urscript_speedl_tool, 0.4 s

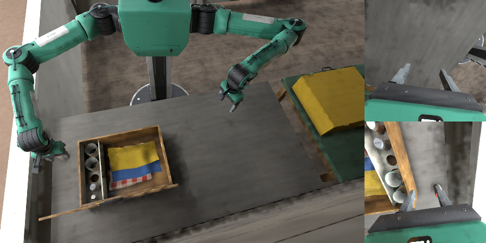R -497 934 286, 0 100 0, -97 0 -24, 55. L 262 847 545, 0 100 1, -55 -1 83, 80. Base. Camera 1092, 5 89 46, 100 -6 0

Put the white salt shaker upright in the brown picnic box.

speedl(in_tool([-0.136, 0.103, 0.001, 0.00, 0.00, 0.00]), a=5) # right
rq_move(127) # right
speedl(in_tool([0.001, 0.000, 0.000, 0.00, 0.00, 0.00]), a=5) # left
rq_move(70) # left
set_base([0.000, 0.000, 0.000])
